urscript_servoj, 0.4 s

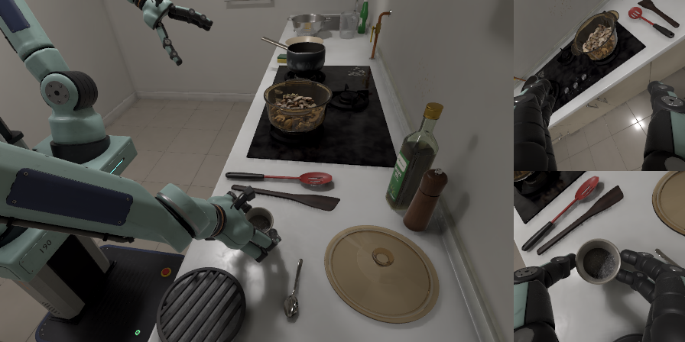R joints 10 43 14 98 16 28 18, 693 -62 61, 28 61 -74, 70 -66 -28, 62, tips 0 -45 176, 15 42 173, -15 36 164. L joints 11 -34 -27 130 -3 37 -6, 369 503 309, 74 0 -67, -37 -83 -41, 152, tips 0 92 177, 15 -91 178, -15 -91 178. Torso joints 523. Camera 806 -479 581, -18 74 -64, 98 19 -6
servoj([0.1777, 0.7526, 0.2506, 1.7147, 0.2845, 0.4936, 0.3142]) # right
rq_move(152) # right
set_thumb([0.000, -0.045, 0.176]) # right
set_index([0.015, 0.042, 0.173]) # right
set_middle([-0.015, 0.036, 0.164]) # right
servoj([0.1956, -0.5872, -0.4704, 2.2773, -0.0582, 0.6536, -0.1131]) # left
rq_move(0) # left
set_thumb([0.000, 0.092, 0.177]) # left
set_index([0.015, -0.091, 0.178]) # left
set_middle([-0.015, -0.091, 0.178]) # left
set_torso([0.523])

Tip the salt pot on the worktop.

servoj([-0.1446, 0.7278, -0.0344, 1.7600, 0.1052, 0.3549, 0.5928]) # right
rq_move(177) # right
set_thumb([0.000, -0.036, 0.175]) # right
set_index([0.015, 0.037, 0.173]) # right
set_middle([-0.015, 0.030, 0.162]) # right
servoj([0.1941, -0.5873, -0.4719, 2.2771, -0.0578, 0.6545, -0.1144]) # left
